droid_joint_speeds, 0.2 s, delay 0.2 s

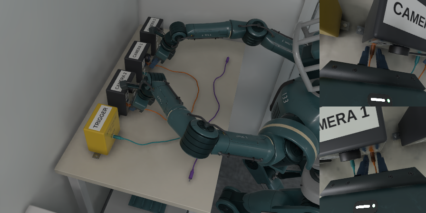R joints 105 -5 -107 38 -79 65 -154, 681 32 46, 46 15 -88, 31 -95 1, 24. L joints -52 136 50 91 98 -54 63, 600 274 45, 50 -2 -87, 30 -93 20, 21. Torso joints 217. Base. Camera 21 942 996, 38 -56 -74, -82 -57 1

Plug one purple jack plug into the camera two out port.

[0.05, 0.03, 0.01, 0.07, 0.01, 0.06, 0.03, 0.75, 0.07, -0.03, 0.00, 0.06, 0.01, -0.04, 0.01, 0.74, 0.000, 0.000, 0.000, 0.00]
